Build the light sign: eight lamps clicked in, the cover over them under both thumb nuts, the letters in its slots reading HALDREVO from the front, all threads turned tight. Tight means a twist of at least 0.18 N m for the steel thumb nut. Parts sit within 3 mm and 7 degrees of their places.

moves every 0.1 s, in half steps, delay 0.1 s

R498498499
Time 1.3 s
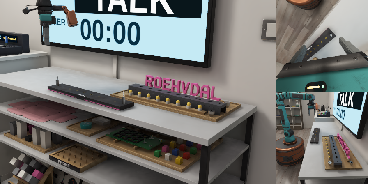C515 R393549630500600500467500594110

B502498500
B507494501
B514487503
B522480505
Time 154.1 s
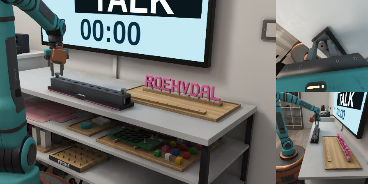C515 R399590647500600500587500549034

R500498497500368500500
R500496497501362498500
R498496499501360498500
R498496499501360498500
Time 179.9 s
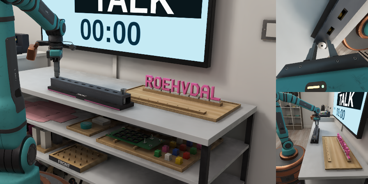C515 R399590647500600500516500401034

R498498499500498500466
hold
hold
hold
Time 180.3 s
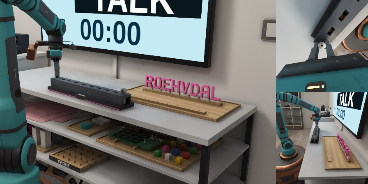C515 R399590647500600500517500402023

R498498499500504500500
R498498499500528500500
R498498499500558500500
R498498499500590500500
R498498499500612500500
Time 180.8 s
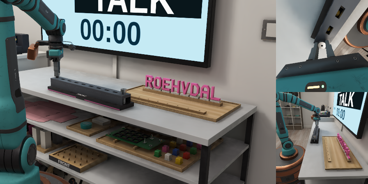C515 R399590647500600500498500400023

R498498499500624500500
R498498499500628500500
R498498499500630500500
R498498499500632500500
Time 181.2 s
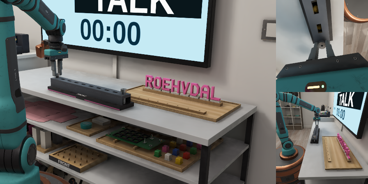C515 R399590647500600500434500425023

R498498499500632500500
R498498499500632500500
R498498499500632500500
R498498499500632500500
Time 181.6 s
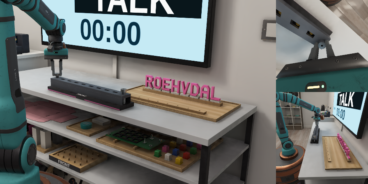C515 R399590647500600500400500490023

R498498499500632500500
R500498500500630500500
R500498500500630500500
R500498500500628500500
